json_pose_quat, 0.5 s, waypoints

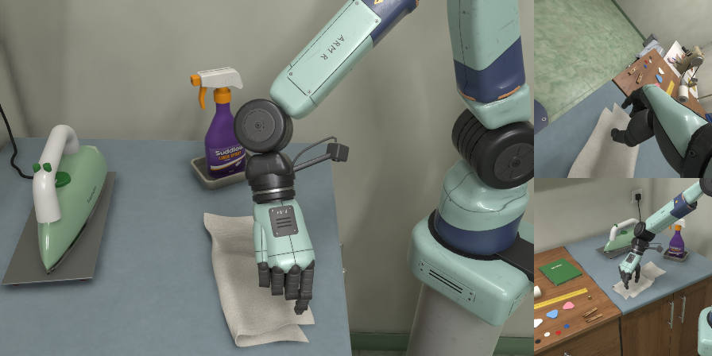R 88 413 55, 1 0 -100, -88 48 -1, 29, tips 15 17 124, 15 79 125, 7 43 74, -10 40 66, -21 39 59. Camera -288 812 635, 60 -56 -57, -68 -73 0
{"arm": {"position": [0.088, 0.413, 0.055], "rotation": [0.004, -0.509, 0.861, -0.005], "gripper": 0.029, "thumb": [0.015, 0.017, 0.124], "index": [0.015, 0.079, 0.125], "middle": [0.007, 0.043, 0.074], "ring": [-0.010, 0.040, 0.066], "little": [-0.021, 0.039, 0.059]}}

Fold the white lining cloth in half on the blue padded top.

{"arm": {"position": [0.080, 0.430, 0.046], "rotation": [0.008, -0.671, 0.741, -0.012], "gripper": 0.033, "thumb": [0.015, 0.014, 0.124], "index": [0.015, 0.080, 0.125], "middle": [0.007, 0.043, 0.075], "little": [-0.021, 0.039, 0.060]}}
